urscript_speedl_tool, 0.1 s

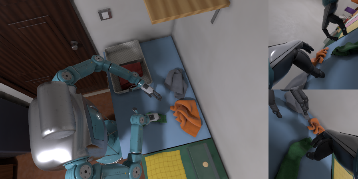R 48 1168 233, 1 100 0, 96 -1 26, 30, tips 15 25 125, 21 69 126, 4 70 125. L 71 1157 393, 52 77 -37, -62 64 46, 90, tips 15 6 124, 21 -99 126, 4 -99 125. Base. Camera 2044, -7 93 37, 100 7 0

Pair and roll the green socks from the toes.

speedl(in_tool([0.004, -0.181, -0.004, 0.04, -0.04, -0.48]), a=5) # right
rq_move(175) # right
set_thumb([0.000, 0.000, 0.000]) # right
set_index([0.000, 0.000, 0.000]) # right
set_middle([0.000, 0.000, 0.000]) # right
speedl(in_tool([0.000, 0.000, 0.000, 0.00, 0.00, 0.00]), a=5) # left
rq_move(16) # left
set_thumb([0.000, 0.000, 0.000]) # left
set_index([0.000, 0.000, 0.000]) # left
set_middle([0.000, 0.000, 0.000]) # left
set_base([0.000, 0.000, 0.00])
